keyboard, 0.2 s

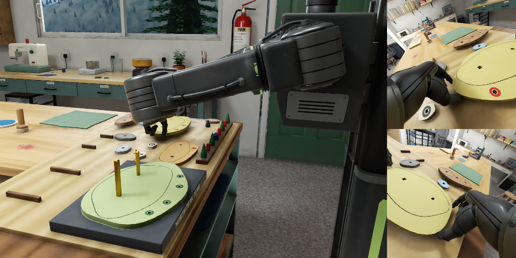R -57 333 1245, -5 94 -34, -99 -1 11, 43, tips 13 1 105, 13 77 106, 5 37 62, -8 34 56, -18 33 50. L -119 333 1013, 8 94 34, 96 3 -29, 17, tips 12 -19 104, 12 -60 105, 5 -36 62, -8 -34 55, -18 -33 50. Base. Camera 366, 0 30 96, 100 -1 0

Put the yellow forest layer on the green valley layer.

R> a1 f1 s5 L> d2 w5 x1
